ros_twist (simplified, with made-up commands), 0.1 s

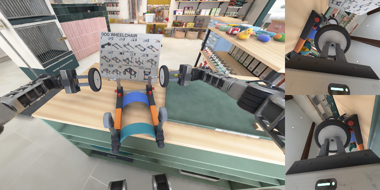R 561 -199 113, 1 100 0, -26 0 -97, 23. L 555 196 124, -1 -100 0, 44 0 90, 22. Base. Head -7 43. Camera 122 -10 405, 72 -9 -69, -12 -99 0

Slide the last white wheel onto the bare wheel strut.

right_twist: {linear: {x: 0.000, y: 0.000, z: 0.000}, angular: {x: 0.00, y: 0.00, z: 0.00}}
right_gripper: {position: 0.000}
left_twist: {linear: {x: 0.041, y: -0.076, z: -0.022}, angular: {x: 0.00, y: 0.15, z: 0.00}}
left_gripper: {position: 0.000}
cmd_vel: {linear: {x: 0.000, y: 0.000}, angular: {z: 0.00}}
head: {pan: 0.00, tilt: 0.00}
